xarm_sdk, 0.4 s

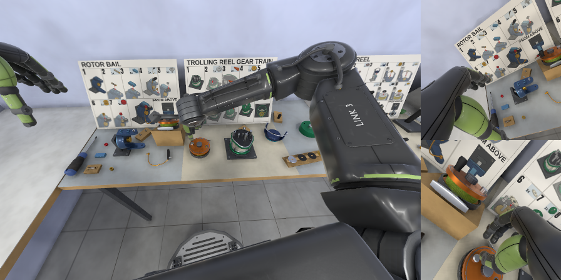R 502 -26 74, -1 0 -100, 99 -11 -1, 20, tips 16 29 124, 24 65 125, 6 65 125, -10 40 66, -21 39 59. L 417 262 328, 0 0 -100, -100 0 0, 96, tips 15 12 123, 21 -106 124, 4 -106 125, -13 -107 122, -28 -104 102. Base. Camera 99 -16 496, 64 -15 -76, -22 -98 0
right.set_servo_cartesian([501.6, -26.2, 74.0, -179.2, -0.2, 83.9])
right.set_gripper_position(179)
right.move_thumb(15.6, 29.3, 124.3)
right.move_index(24.3, 64.7, 125.5)
right.move_middle(6.2, 64.6, 125.3)
right.move_ring(-9.6, 39.8, 65.7)
right.move_little(-21.0, 39.1, 59.3)
left.set_servo_cartesian([416.8, 261.7, 328.4, 179.8, 0.0, -89.9])
left.set_gripper_position(850)
left.move_thumb(15.1, 12.0, 123.1)
left.move_index(21.1, -105.7, 124.2)
left.move_middle(4.0, -106.2, 125.3)
left.move_ring(-12.5, -106.9, 121.5)
left.move_little(-28.1, -104.4, 102.2)
base.move(0.0, 0.0, 0.0)

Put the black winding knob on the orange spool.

right.set_servo_cartesian([503.5, -40.6, 97.9, -179.1, -0.2, 83.2])
right.set_gripper_position(219)
right.move_thumb(14.6, 26.3, 124.3)
right.move_index(23.3, 66.7, 125.5)
right.move_middle(6.2, 66.6, 125.3)
right.move_ring(-9.6, 39.8, 65.6)
right.move_little(-20.7, 39.1, 59.3)
left.set_servo_cartesian([416.4, 261.7, 328.4, 179.8, 0.0, -89.9])
base.move(-0.1, 0.0, 0.0)
